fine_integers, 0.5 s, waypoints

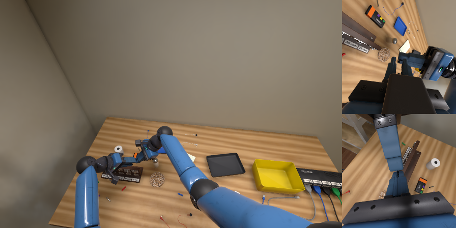R 562 102 197, -9 65 -75, 92 34 18, 4. L 547 133 215, 36 -65 -67, 11 -68 72, 18. Base. Camera 111 -11 973, 70 -9 -71, -13 -99 0
56168,10161,19652,-14073,-21603,-7284,374,54678,13309,21510,23118,3119,3833,1786,0,0,0

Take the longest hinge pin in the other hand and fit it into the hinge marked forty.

56181,10201,19682,-14074,-21607,-7281,0,54782,13030,21195,23118,3109,3846,0,-9,5,-2
